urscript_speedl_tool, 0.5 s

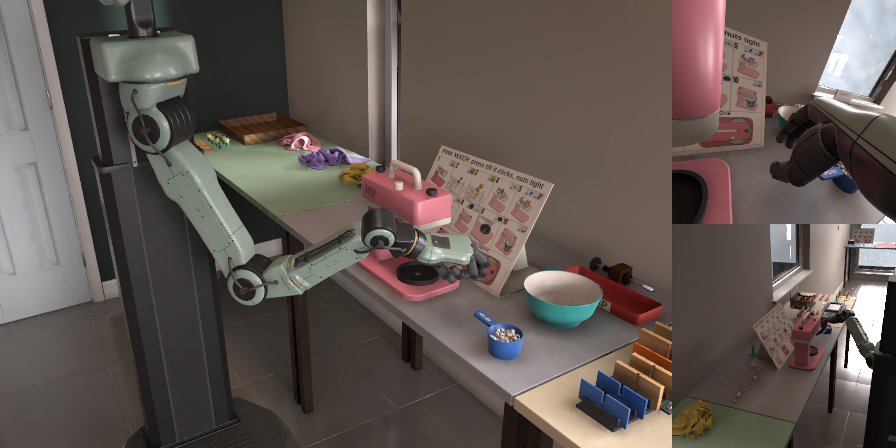R 270 658 1249, 36 87 34, 93 -32 -15, 34, tips 19 30 149, 30 82 150, 8 84 150, -14 49 79. Base. Camera 1549, -1 39 92, 100 3 0

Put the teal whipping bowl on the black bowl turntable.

speedl(in_tool([-0.031, 0.091, -0.013, -0.19, -0.24, -0.16]), a=5)
rq_move(202)
set_thumb([0.002, 0.017, -0.003])
set_index([0.000, -0.008, -0.003])
set_middle([0.000, -0.007, -0.003])
set_ring([0.000, 0.000, 0.000])
set_base([0.000, 0.000, 0.000])
